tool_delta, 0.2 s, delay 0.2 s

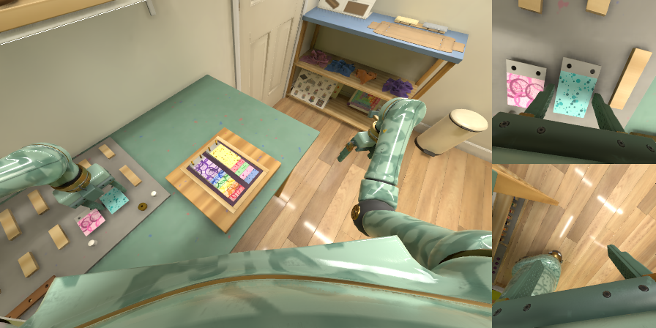R 415 516 342, 0 100 0, 99 0 11, 110. L -429 502 177, 0 100 0, 63 0 78, 65. Base. Camera 532, 0 86 52, 100 0 0

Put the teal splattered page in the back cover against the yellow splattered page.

R500500500 L500500504500501500500 B500500500
